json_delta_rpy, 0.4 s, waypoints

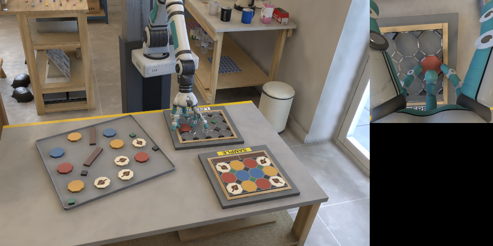R 617 -80 49, 33 -9 -94, -89 -36 -28, 98, tips 0 -119 127, 111 -36 130, 18 25 149, 12 -17 93, -31 -7 149. Base. Camera 1755 -686 969, -72 38 -58, 43 90 6

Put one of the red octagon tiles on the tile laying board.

{"arm": {"position": {"x": -0.2, "y": 0.3, "z": -0.1}, "grip": 0.66, "thumb": {"thumb_x": 0.0, "thumb_y": 0.3, "thumb_z": 0.2}, "index": {"index_x": 0.3, "index_y": -0.1, "index_z": -0.3}, "middle": {"middle_x": 5.5, "middle_y": 7.5, "middle_z": 0.5}, "ring": {"ring_x": -0.1, "ring_y": 0.1, "ring_z": 0.0}, "little": {"little_x": -8.5, "little_y": -2.5, "little_z": 0.5}}}
